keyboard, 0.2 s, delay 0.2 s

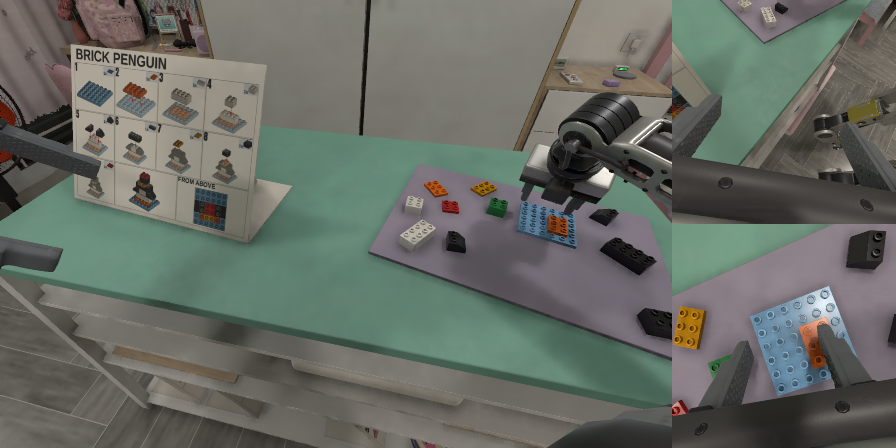R 386 349 454, 30 87 40, 80 0 -59, 61. L -240 173 219, 75 62 24, 25 7 -97, 110. Base. Camera 410, 0 67 74, 100 0 0

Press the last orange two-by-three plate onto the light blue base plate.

R> a9 r2 w7 e2
